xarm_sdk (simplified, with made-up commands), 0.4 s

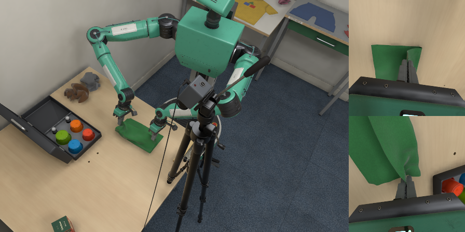R 558 -289 60, 31 -6 -95, 94 -16 31, 2. L 561 -62 73, 30 -9 -95, 94 -16 31, 2. Base. Camera 1292 260 1418, -56 -17 -81, -43 90 11
right.set_servo_cartesian([558.4, -288.7, 59.9, 161.8, 0.2, 80.2])
right.set_gripper_position(15)
left.set_servo_cartesian([561.5, -61.5, 73.4, 161.8, 1.9, 79.7])
left.set_gripper_position(15)
base.move(0.0, 0.0, 0.0)

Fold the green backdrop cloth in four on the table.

right.set_servo_cartesian([530.4, -283.8, 48.7, 155.5, -0.1, 80.1])
right.set_gripper_position(0)
left.set_servo_cartesian([531.5, -55.5, 57.9, 155.6, 2.0, 79.5])
left.set_gripper_position(0)
base.move(-0.2, 0.1, 0.0)
